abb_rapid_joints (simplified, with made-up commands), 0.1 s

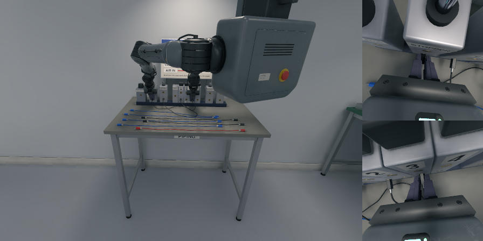R joints 95 -1 -125 72 -62 -14 10, 621 -52 71, 46 -20 -86, -40 -92 0, 13. L joints 90 24 -123 54 -32 11 -72, 748 236 75, 46 -20 -87, -41 -91 0, 12. Torso joints 618. Base. Camera -524 539 504, 82 -36 -44, -39 -92 2
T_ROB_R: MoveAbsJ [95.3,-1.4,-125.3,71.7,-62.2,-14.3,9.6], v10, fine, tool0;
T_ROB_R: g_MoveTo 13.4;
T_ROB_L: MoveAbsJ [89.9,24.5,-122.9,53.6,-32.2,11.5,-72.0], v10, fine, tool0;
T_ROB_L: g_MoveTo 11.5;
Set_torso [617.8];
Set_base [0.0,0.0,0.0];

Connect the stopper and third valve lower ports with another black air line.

T_ROB_R: MoveAbsJ [95.4,-1.4,-125.2,72.0,-62.4,-14.4,9.9], v20, fine, tool0;
T_ROB_R: g_MoveTo 25.4;
T_ROB_L: MoveAbsJ [89.9,24.8,-122.9,54.2,-32.1,11.2,-72.0], v30, fine, tool0;
T_ROB_L: g_MoveTo 25.6;
Set_base [0.2,0.0,0.0];
